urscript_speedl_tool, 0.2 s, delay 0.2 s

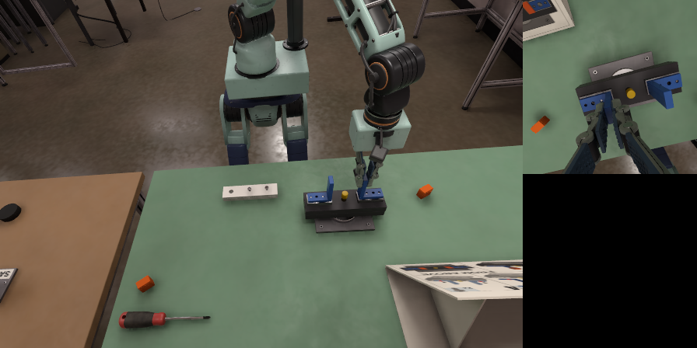R 184 559 427, 0 100 0, -100 0 0, 9. Base. Camera 705, -8 77 63, 99 10 0

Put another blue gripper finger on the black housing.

speedl(in_tool([0.000, 0.000, 0.008, 0.00, 0.00, 0.00]), a=5)
rq_move(207)
set_base([0.000, 0.000, 0.00])
